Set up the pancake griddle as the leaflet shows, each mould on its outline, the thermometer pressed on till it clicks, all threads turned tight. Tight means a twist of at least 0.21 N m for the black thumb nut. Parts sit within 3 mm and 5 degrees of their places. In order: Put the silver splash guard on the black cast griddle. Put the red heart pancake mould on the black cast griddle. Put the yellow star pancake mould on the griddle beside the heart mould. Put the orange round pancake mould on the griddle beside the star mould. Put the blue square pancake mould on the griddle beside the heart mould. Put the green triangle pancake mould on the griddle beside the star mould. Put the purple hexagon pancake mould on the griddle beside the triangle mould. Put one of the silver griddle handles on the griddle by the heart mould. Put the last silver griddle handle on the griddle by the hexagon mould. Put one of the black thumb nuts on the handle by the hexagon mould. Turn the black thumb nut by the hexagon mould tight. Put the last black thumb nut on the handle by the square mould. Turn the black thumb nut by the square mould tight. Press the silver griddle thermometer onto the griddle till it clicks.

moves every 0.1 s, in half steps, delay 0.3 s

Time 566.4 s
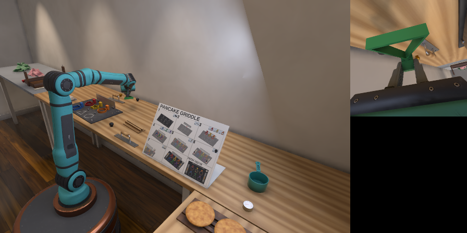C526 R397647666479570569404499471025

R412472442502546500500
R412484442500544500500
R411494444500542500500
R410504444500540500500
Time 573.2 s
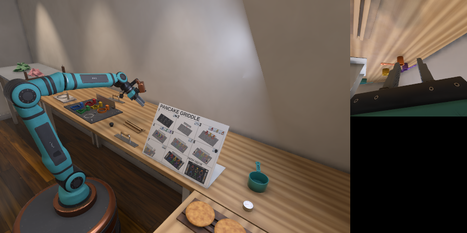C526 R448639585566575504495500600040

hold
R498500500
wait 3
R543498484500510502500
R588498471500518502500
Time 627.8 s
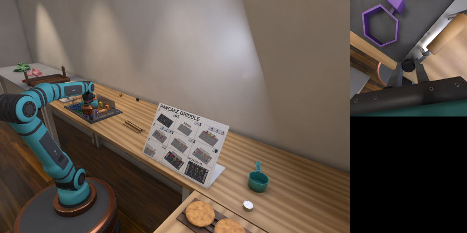C526 R354668580500600500599500511029

R500498498500500500515
hold
hold
hold
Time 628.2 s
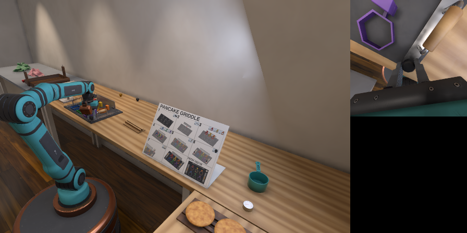C526 R354668580500600500600500508030

R498498500500492500500
R498498500500454500500
R498498500500410500500
R498498498500376500500
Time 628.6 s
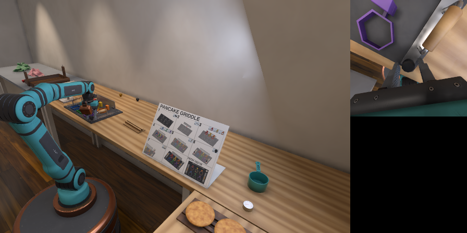C526 R354668580500600500600500509044

R499498497500362500500
R499498497500358500500
R498500499501358498500
R500500500502358499500
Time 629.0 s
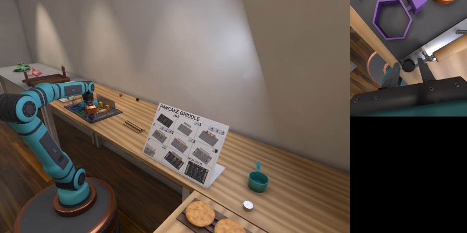C526 R354668580500600500576500564044

R499498498500358500500
R500498498500358500500
R498498498500358500500
R498498498500358500500
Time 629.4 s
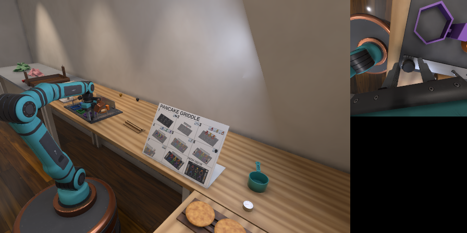C526 R354668581500600500503500600044

R498498499500358500500
R500498500500360500500
R500498500501360501500
R499498498501358502500
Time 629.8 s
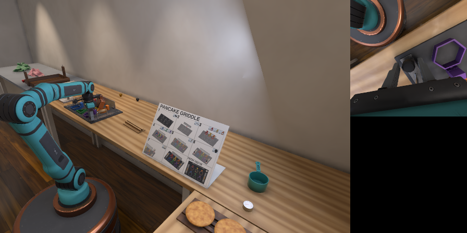C526 R354668580500600500428501569044

R499498498500358500500
R500498498500358500500
R500498498500358500500
R501498498500358500500
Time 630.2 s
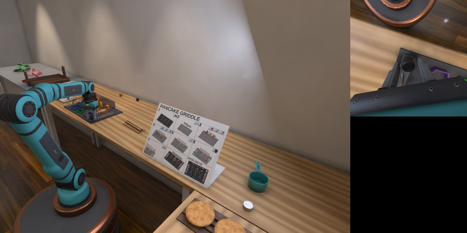C526 R354668581500600500400500493044

R499498497500358500500
R498498499500358500500
R499500498500358500500
R499500498500358500500
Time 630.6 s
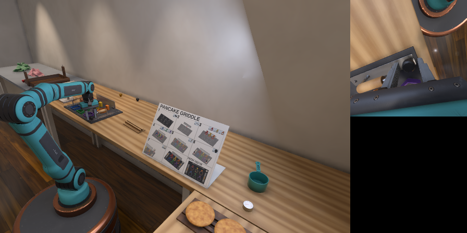C526 R354668580500600500438500421044

R500498498500360500500
R500498500500360500500
R498498500498358500500
R498498499498358499500
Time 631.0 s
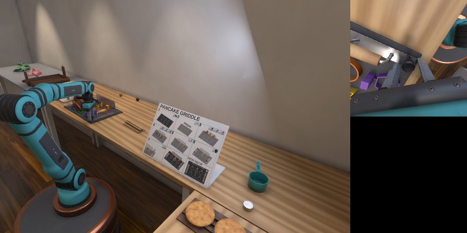C526 R354668580500600501517501401044

R498498499498366499500
R499498499500404500500
hold
hold
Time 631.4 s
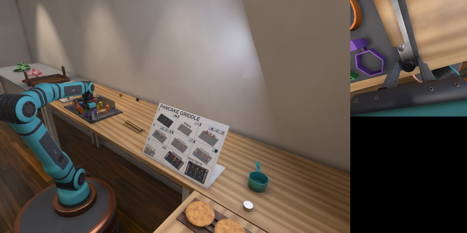C526 R354668580500600500584500446044

hold
hold
R500498500500500500460
R500498500500500500460
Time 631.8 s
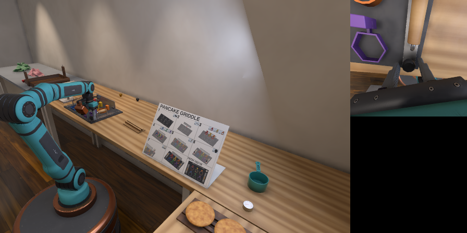C526 R354668580500600500594500465044

R499498498500500500465
hold
R499498498500508500500
R499498498500546500500
R499498498500592500500
